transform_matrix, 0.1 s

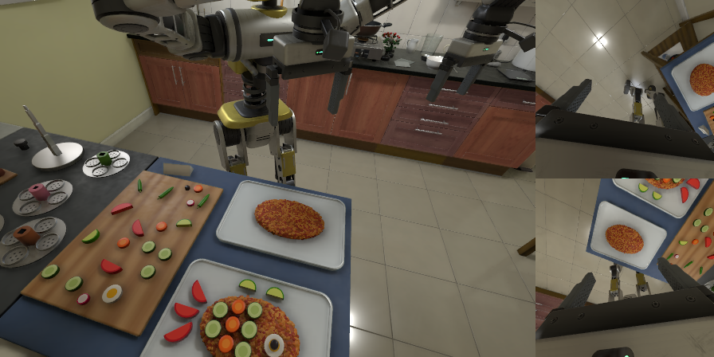R 450 -120 1154, -2 4 -100, -8 -100 -4, 110. L 439 322 1122, 0 0 -100, 0 -100 0, 110. Base. Camera 776 -356 1357, -65 34 -68, 42 90 5
right matrix: 0.997 -0.075 -0.018 0.450 -0.074 -0.996 0.044 -0.120 -0.021 -0.043 -0.999 1.154; gripper: 0.110
left matrix: 1.000 0.000 0.000 0.439 0.000 -1.000 -0.001 0.322 0.000 0.001 -1.000 1.122; gripper: 0.110
base: 0.000 0.000 0.000

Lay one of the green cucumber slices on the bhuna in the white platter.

right matrix: 0.989 -0.142 -0.027 0.444 -0.140 -0.987 0.074 -0.156 -0.037 -0.070 -0.997 1.142
left matrix: 1.000 0.000 0.000 0.439 0.000 -1.000 0.000 0.322 0.000 0.000 -1.000 1.122
